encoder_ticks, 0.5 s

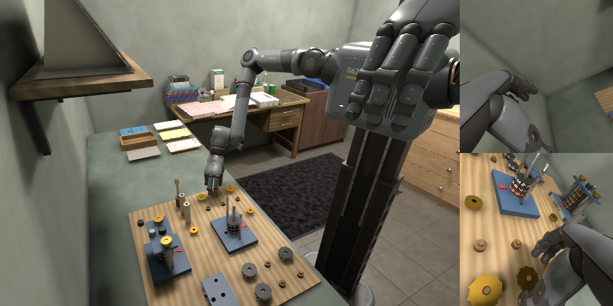R joints 10 90 -66 109 45 0 20, 408 -387 49, 0 1 -100, 83 55 1, 57, tips 17 10 124, 27 83 125, 6 84 124, -13 40 67. L joints 154 73 -131 112 107 -57 56, 579 181 586, 0 0 -100, -100 -1 0, 96, tips 17 13 122, 29 -106 123, 6 -107 125, -18 -107 121. Torso joints 827. Base. Camera 918 281 674, -57 -66 -48, -76 65 1
2159,3072,1299,3285,2561,2046,2278,57,17,10,124,27,83,125,6,84,124,-13,40,67,3798,2882,554,3324,3264,1399,2680,96,17,13,122,29,-106,123,6,-107,125,-18,-107,121,827,0,0,2048

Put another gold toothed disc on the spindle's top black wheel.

2182,3036,1262,3242,2561,2061,2263,40,17,18,124,26,73,125,6,74,124,-13,40,66,3798,2882,554,3325,3263,1398,2680,96,17,13,122,29,-106,123,6,-107,125,-18,-107,121,827,0,0,2048
